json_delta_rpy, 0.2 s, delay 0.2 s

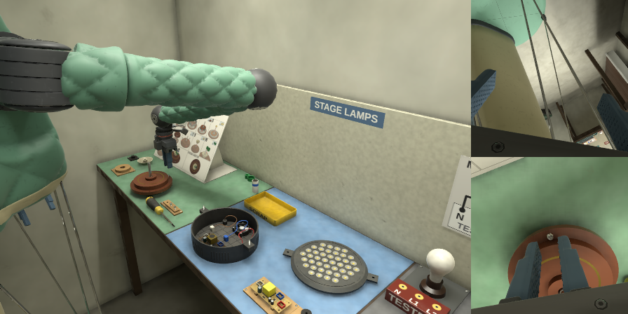R 657 -4 87, 1 0 -100, -40 -92 0, 20. L 244 278 -8, -16 -65 -74, 51 -70 50, 110. Base. Camera -295 -895 679, 79 46 -41, 50 -87 -2

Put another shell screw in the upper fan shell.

{"right": {"position": {"x": -4.3, "y": -4.2, "z": 1.6}, "rotation": {"roll": 0.0, "pitch": 0.0, "yaw": -1.5}}}
